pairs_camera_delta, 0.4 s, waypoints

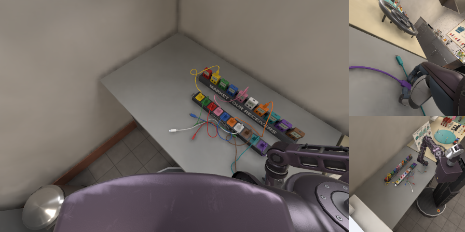R 374 290 563, 1 48 88, 13 87 -48, 8, tips 14 26 90, 14 56 91, 5 37 63, -8 34 55, -18 33 50. Base. Head 0 63. Camera 1432, 0 -46 -89

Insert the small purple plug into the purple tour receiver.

position x=+0 y=+0 z=+2 rotation rx=+0.3 ry=+0.0 rz=+0.0 grip=-3 thumb thumb_x=+0 thumb_y=+2 thumb_z=+0 index index_x=+0 index_y=-4 index_z=+1 middle middle_x=+0 middle_y=+0 middle_z=-1 ring ring_x=+0 ring_y=+0 ring_z=+0 little little_x=+1 little_y=+0 little_z=-1 | base forward=+0 left=+0 turn_left=+0.0 | head pan=+0.1 tilt=-0.1
